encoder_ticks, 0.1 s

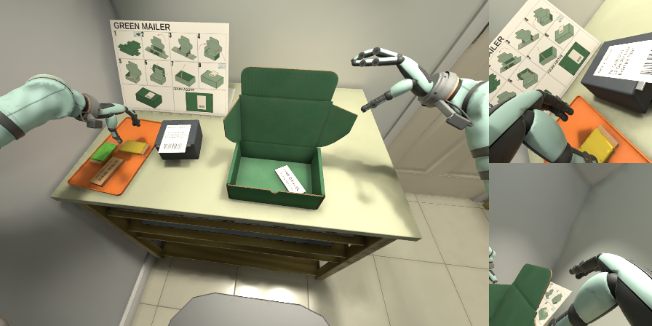R joints 45 48 -7 87 145 -64 -23, 571 -183 1088, 10 86 -49, 46 40 79, 81, tips 12 -11 103, 18 86 105, 3 89 105. L joints 44 82 -35 93 97 -60 25, 558 416 915, -1 -1 -100, -98 22 1, 62, tips 13 -2 104, 18 -77 106, 4 -76 105. Torso joints 214. Base. Head 7 43. Camera 158 10 1328, 61 9 -79, 12 -99 -2
2561,2590,1972,3036,3703,1323,1792,81,12,-11,103,18,86,105,3,89,105,2548,2986,1646,3104,3156,1369,2331,62,13,-2,104,18,-77,106,4,-76,105,214,0,0,2048,2126,2537

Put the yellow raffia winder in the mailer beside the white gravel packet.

2560,2590,1972,3036,3703,1322,1792,81,13,-11,103,18,89,104,3,89,105,2526,2953,1637,3045,3103,1411,2324,62,13,-2,104,18,-77,105,4,-76,105,214,0,0,2048,2126,2537
